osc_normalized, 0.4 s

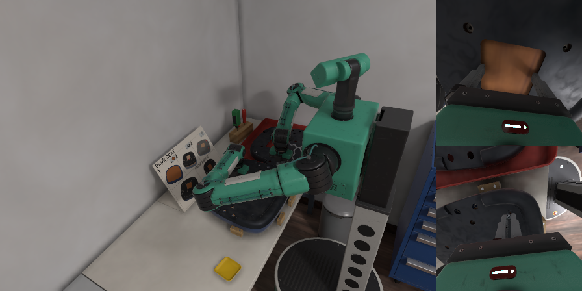R 342 -124 858, 2 -1 -100, -100 0 -2, 8. L 506 44 823, 1 0 -100, -100 -1 -1, 105. Base. Camera -120 1047 1877, 49 -67 -56, -84 -53 -10

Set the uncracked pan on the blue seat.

[0.006, 0.018, -0.015, 0.000, 0.000, 0.000, 1.00, 0.000, 0.000, 0.000, 0.000, 0.000, 0.000, -1.00, 0.000, 0.000, 0.000]
